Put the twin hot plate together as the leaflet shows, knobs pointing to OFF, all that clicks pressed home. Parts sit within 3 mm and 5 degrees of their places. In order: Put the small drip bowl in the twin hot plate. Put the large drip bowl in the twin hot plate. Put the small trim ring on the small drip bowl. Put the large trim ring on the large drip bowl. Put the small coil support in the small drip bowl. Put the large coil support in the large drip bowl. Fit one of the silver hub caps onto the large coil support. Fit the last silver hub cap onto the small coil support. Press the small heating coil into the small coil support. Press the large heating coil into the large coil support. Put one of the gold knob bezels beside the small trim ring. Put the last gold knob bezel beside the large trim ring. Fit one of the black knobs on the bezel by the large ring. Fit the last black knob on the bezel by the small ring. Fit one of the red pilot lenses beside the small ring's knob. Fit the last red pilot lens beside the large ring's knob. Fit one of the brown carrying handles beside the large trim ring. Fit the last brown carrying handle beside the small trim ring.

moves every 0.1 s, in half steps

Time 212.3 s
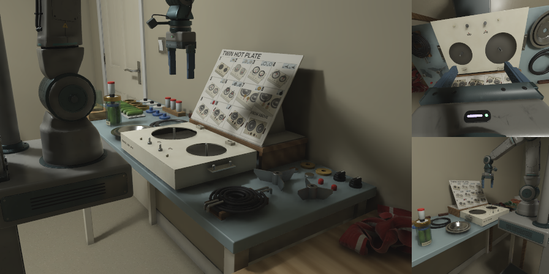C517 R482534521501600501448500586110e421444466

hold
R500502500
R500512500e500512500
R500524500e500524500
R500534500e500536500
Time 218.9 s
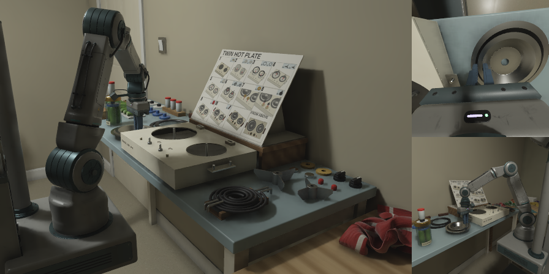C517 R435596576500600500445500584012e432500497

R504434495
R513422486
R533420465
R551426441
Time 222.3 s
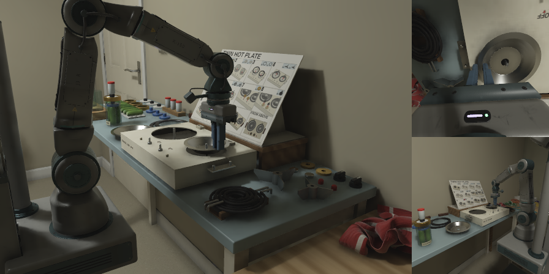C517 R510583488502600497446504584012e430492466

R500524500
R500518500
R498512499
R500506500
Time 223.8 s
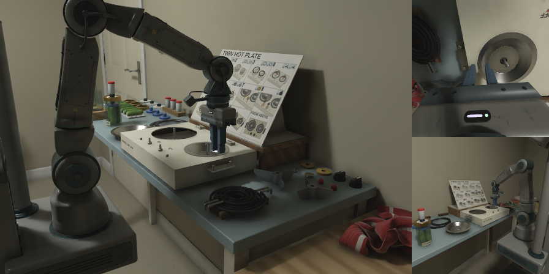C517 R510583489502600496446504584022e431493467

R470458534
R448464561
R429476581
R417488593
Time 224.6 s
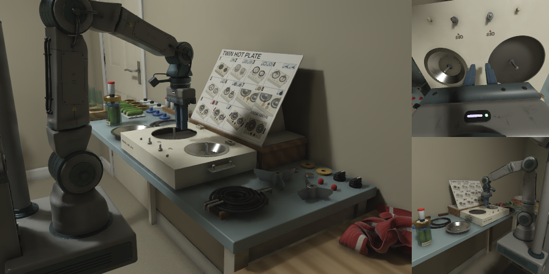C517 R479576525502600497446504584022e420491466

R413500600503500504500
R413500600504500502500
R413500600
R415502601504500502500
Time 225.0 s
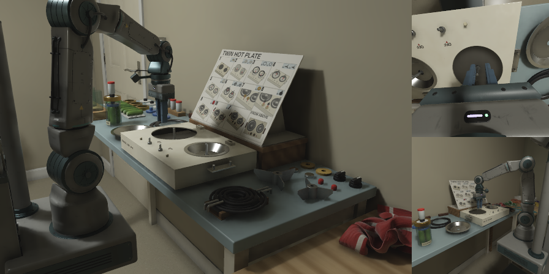C517 R461576546502600498446502584022e422492471

R416504599
R414512598
R417526595
R433546578
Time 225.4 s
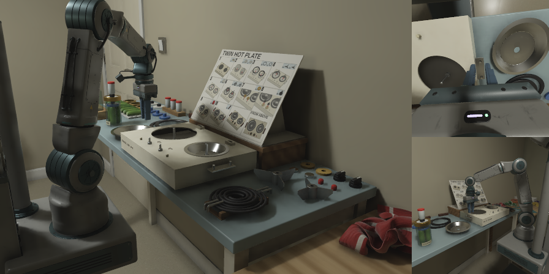C517 R443580567501600499446501584022e427494483

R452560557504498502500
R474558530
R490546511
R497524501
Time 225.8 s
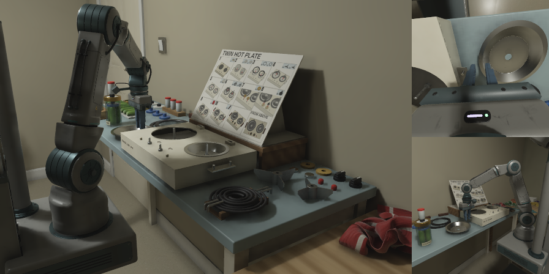C517 R438591573500600500445500584022e431498492

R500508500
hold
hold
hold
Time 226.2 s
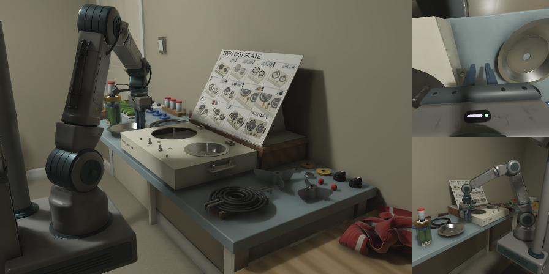C517 R438592573500600500445500584022e431498493

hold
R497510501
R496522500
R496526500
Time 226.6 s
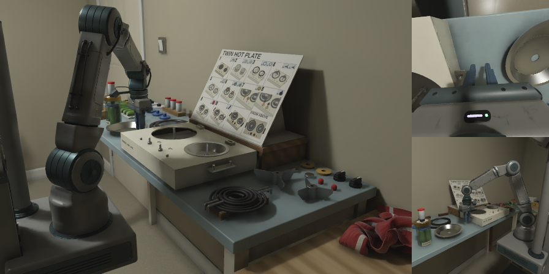C517 R438595573500600500445500584022e431498494

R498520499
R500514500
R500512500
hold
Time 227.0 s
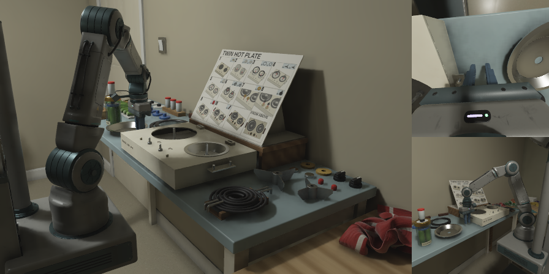C517 R437598573500600500445500584022e432499495

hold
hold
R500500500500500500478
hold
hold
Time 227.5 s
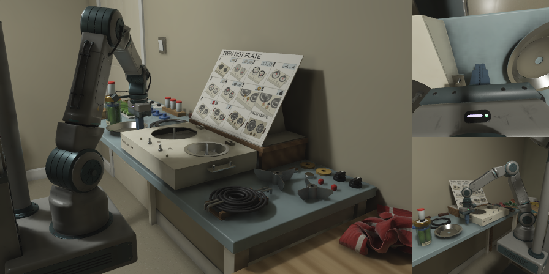C517 R437598573500600500445500584000e432499495

hold
hold
hold
R500482500500500500522
R498464504
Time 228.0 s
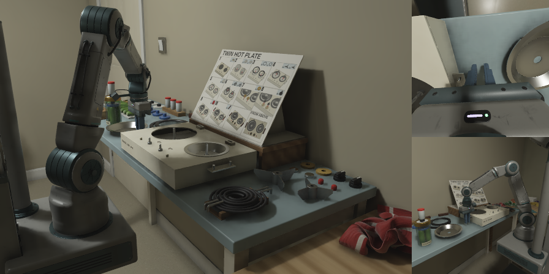C517 R437595573500600500445500584022e431499495

R489456519
R477464538
R466480557
R463496562
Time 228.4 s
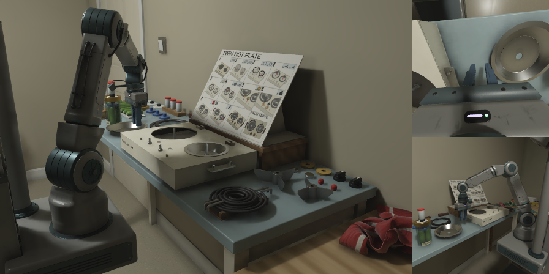C517 R432589582500600500445500584022e431500498

R469508549
R481512531
R492508512
hold
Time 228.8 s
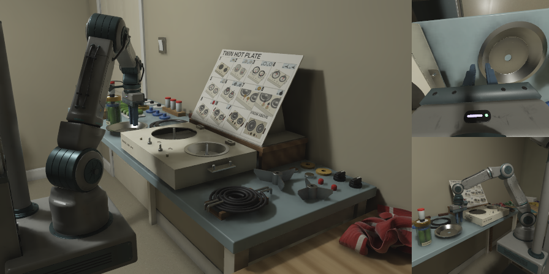C517 R429591588500600500445500584022e431503505

hold
hold
R500500500
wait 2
R500512500
R499524502
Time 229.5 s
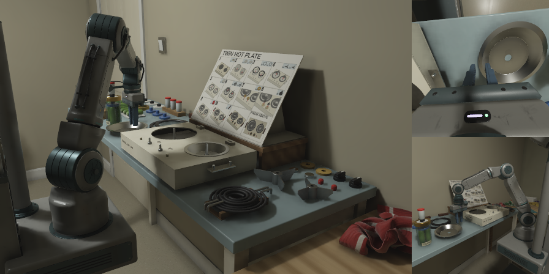C517 R429592588500600500445500584022e431503505

R499528502
R500524500
R501518498
R500512500
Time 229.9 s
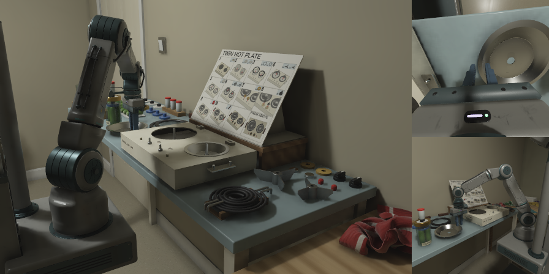C517 R429597588500600500445500584022e432504507

R500506500
hold
hold
R500500500500500500478
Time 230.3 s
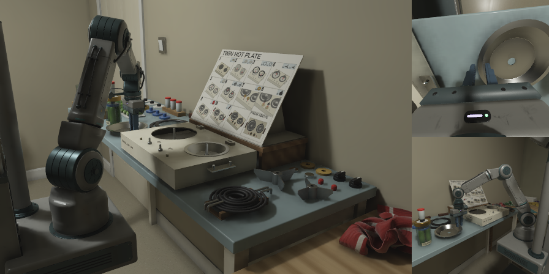C517 R429598588500600500445500584022e432505507

hold
hold
hold
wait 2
R500480500
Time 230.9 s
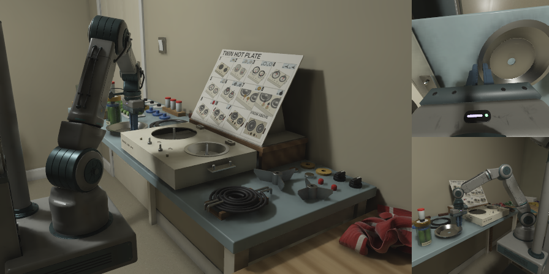C517 R428598588500600500445500584012e432505508

R500456500
R505430494
R514418485
R538416463
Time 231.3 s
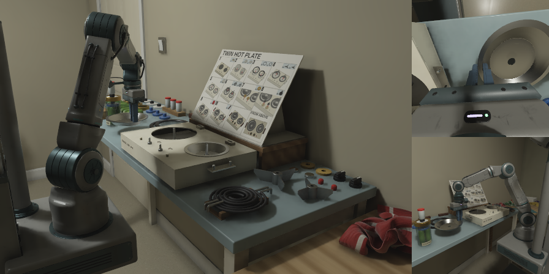C517 R430585587500600500445500584012e431502502

R560426438500502500500
R577448420
R583470412
R588488407
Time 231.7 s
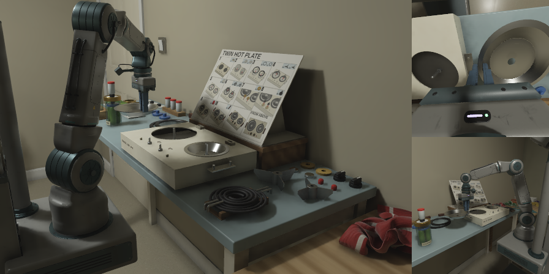C517 R445573571500600500446500584012e429496487

R589496405
R588500407
R588500407
R588500407
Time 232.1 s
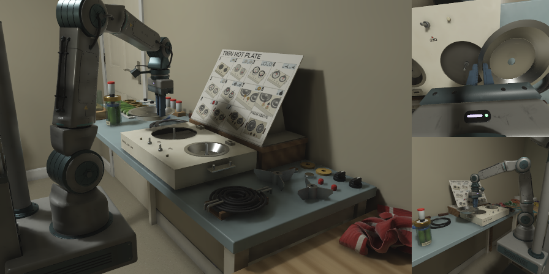C517 R463573551500600500446500584012e425493475

R587500409
R579502416
R568502429500500500500
R547506450
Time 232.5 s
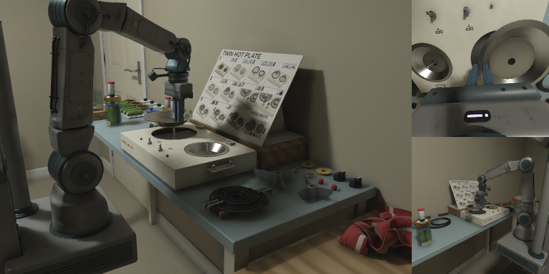C517 R480574533500600500446500584012e424492469

R531510468
R514508485
hold
hold
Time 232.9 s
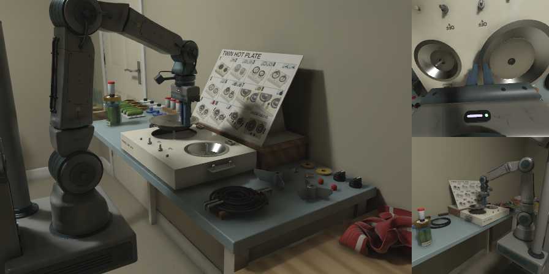C517 R484575528500600500446500584012e424492469

hold
hold
hold
hold
R499516502
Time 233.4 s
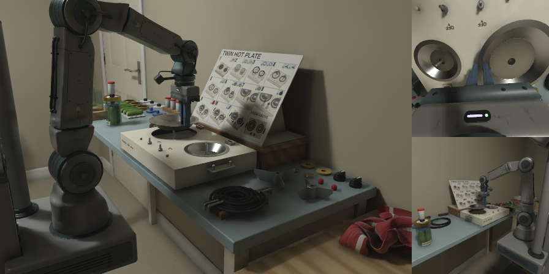C517 R484575528500600500446500584012e424492469

R499530502
R499536502499500502500
R500532500
R500528500
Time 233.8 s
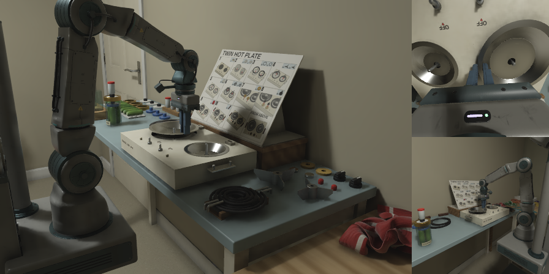C517 R484583529500600499446500584012e426492471

R500524500
R500518500
R500512500
hold
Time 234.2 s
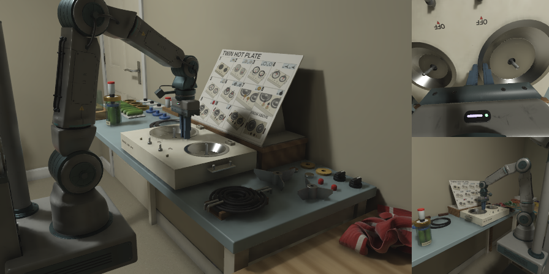C517 R484587529500600499446500584012e428493472

hold
hold
R500500500500500500511
hold
hold
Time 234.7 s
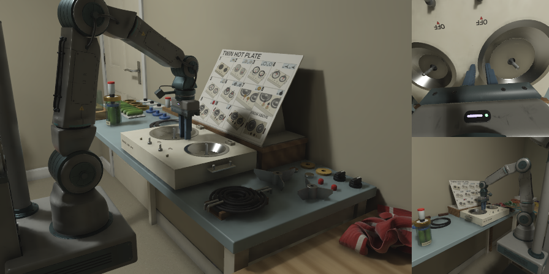C517 R484587529500600499446500584023e428493472

hold
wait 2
R500488500500500500508
R500478504
R497472525
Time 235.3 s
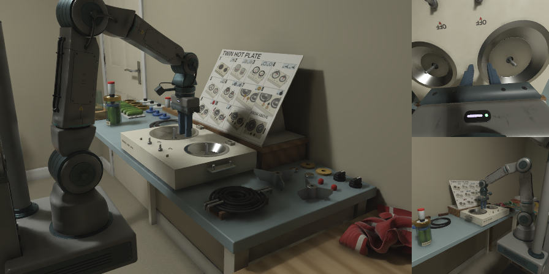C517 R484583530500600499446500584031e427492471

R492474552
R490480584
R485488608
R482496623
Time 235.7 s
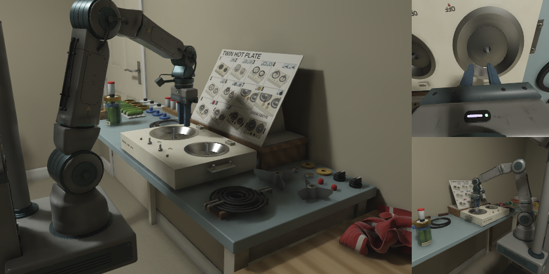C517 R481580549500600499446501584031e433494479

R482500627
R482500627
R481500629
R482502627e538548586
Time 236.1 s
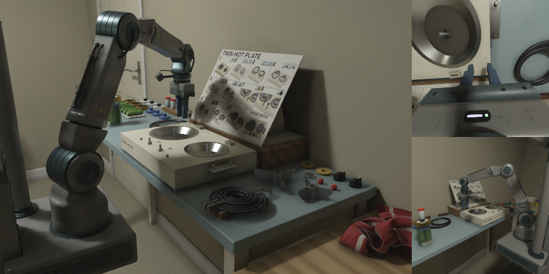C517 R478579576500600499446501584031e442501496

R482504627503500499500
R483512625
R481524620
R486542602
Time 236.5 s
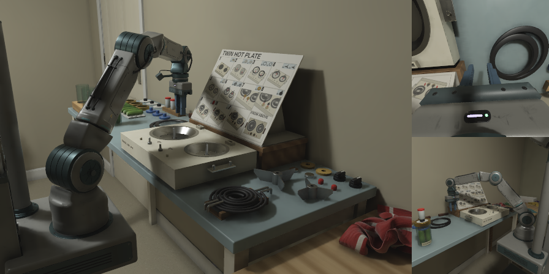C517 R474583602500600499446500584031e448515516

R490554575
R495552542
R498540517
R501522503
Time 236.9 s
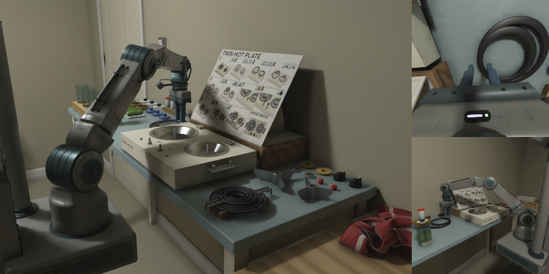C517 R473593610500600500446500584031e449525527

hold
hold
hold
hold
R498510499
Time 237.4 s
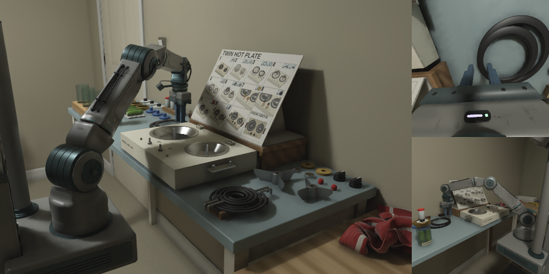C517 R473593610500600500446500584031e449525526

R497520496
R497524496
R499520497
R501516498
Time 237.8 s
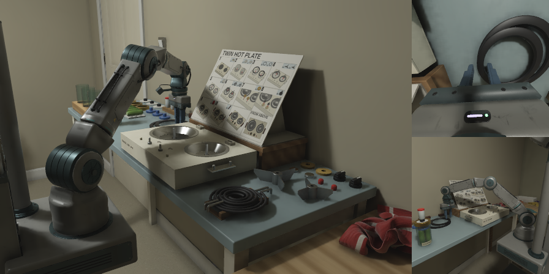C517 R473598610500600500446500584031e449525526

R500512500
R500506500
hold
hold
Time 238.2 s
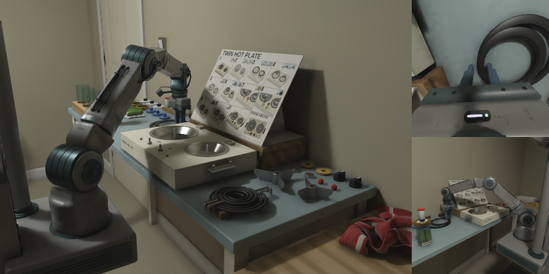C517 R473599610500600500446500584031e449525527

R500500500500500500470
hold
hold
hold
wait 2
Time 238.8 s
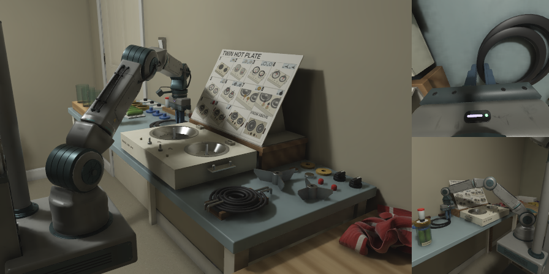C517 R473600610500600500446500584017e449525527

R500486500
R497470496
R482452487
R465440476
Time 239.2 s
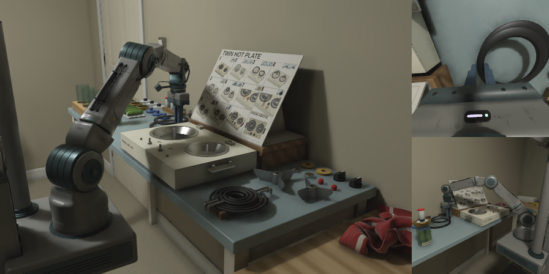C517 R470592608500600500446500584017e448523525

R451426460
R447422440
R470432412
R501450389
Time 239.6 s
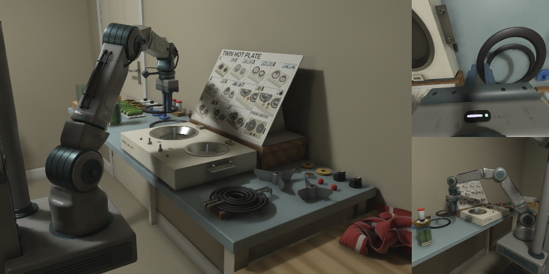C517 R462578593500600500446500584017e441509512

R531470379
R545484377
R555492380
R558496382
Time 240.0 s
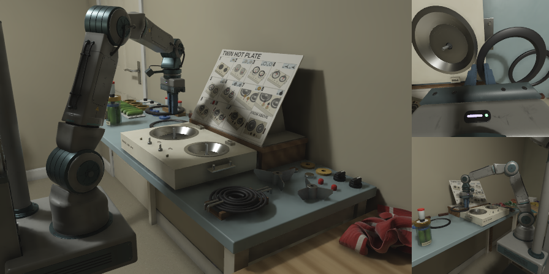C517 R471575568500600500446500584017e437498491

R560500382
R560500382
R562498383
R559498384
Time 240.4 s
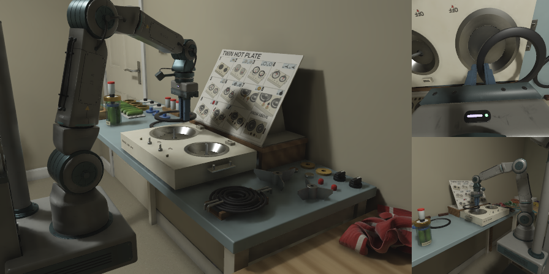C517 R484575542500600500446500584017e431494477

R559500384
R560500382
R560500382
R559500384
